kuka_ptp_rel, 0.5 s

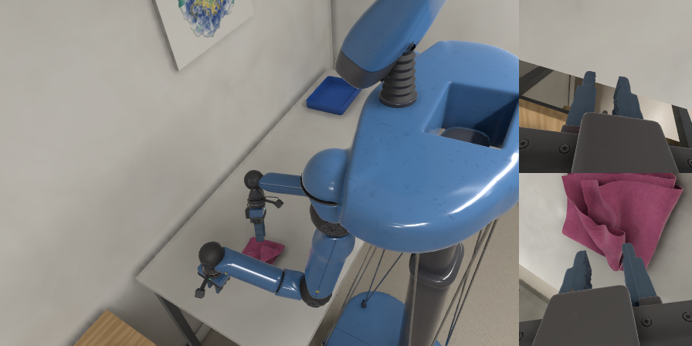R joints -22 22 75 29 -100 -3, 482 64 891, -24 41 -88, 44 -76 -48, 36. L joints 19 5 112 5 -104 -108, 480 335 936, 23 0 -97, -97 0 -23, 23. Torso joints 738. Base. Camera -194 735 2086, 50 -54 -68, -82 -55 -16

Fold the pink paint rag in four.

R: PTP_REL {A1 5.88, A2 3.25, A3 -17.39, A4 13.62, A5 5.55, A6 -11.59}
L: PTP_REL {A1 0.02, A2 -0.06, A3 0.10, A4 0.01, A5 -0.02, A6 -0.01}
